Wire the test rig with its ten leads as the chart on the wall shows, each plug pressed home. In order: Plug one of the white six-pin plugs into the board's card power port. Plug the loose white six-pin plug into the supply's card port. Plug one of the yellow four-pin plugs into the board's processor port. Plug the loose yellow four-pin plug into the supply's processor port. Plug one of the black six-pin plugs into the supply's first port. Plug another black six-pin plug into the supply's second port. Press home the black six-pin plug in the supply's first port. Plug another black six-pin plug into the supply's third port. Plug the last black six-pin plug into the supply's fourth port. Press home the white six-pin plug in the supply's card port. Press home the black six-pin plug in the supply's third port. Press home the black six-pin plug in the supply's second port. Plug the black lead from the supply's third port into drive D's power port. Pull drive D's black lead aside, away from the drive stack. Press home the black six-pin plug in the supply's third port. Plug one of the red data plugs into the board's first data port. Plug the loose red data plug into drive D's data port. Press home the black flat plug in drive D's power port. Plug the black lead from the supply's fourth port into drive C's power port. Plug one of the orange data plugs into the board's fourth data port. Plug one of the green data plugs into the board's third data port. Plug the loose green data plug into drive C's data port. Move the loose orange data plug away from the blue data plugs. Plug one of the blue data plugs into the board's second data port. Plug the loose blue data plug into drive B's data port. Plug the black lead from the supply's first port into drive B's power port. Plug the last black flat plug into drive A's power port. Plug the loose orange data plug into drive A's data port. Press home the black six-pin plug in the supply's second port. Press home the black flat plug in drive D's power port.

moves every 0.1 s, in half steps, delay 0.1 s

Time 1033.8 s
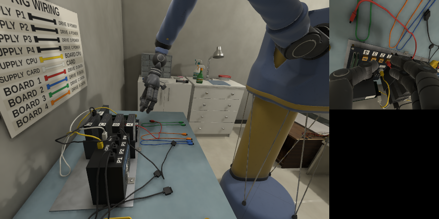C524 R477576427475586455543468416025t500476677i515523678m485523678e533422401

R527506522494536503500
R528508523496534504500
R525508523497534503500
R525510523497536503500
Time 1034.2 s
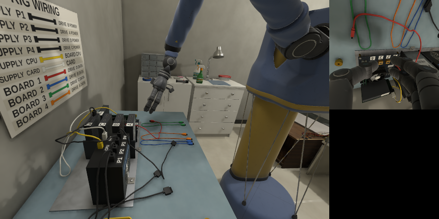C524 R482577432462584460520466408025t500476677i515523678m485523678e534420401

R525512523497536503500
R525514520497536503500
R524516522499536504500
R522520523499538504500
